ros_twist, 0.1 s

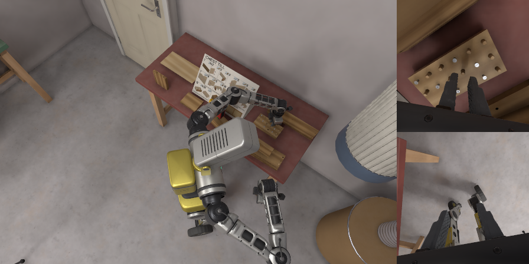R 300 -148 211, 0 0 -100, -33 -94 0, 45. L 548 309 80, -1 0 -100, -7 -100 0, 18. Base. Camera -37 -377 1580, 6 43 -90, 98 -18 -2

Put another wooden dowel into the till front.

right_twist: {linear: {x: 0.000, y: 0.000, z: 0.000}, angular: {x: 0.00, y: 0.00, z: 0.00}}
right_gripper: {position: 0.045}
left_twist: {linear: {x: 0.000, y: 0.000, z: 0.000}, angular: {x: 0.00, y: 0.00, z: 0.00}}
left_gripper: {position: 0.018}
cmd_vel: {linear: {x: 0.000, y: 0.000}, angular: {z: 0.00}}
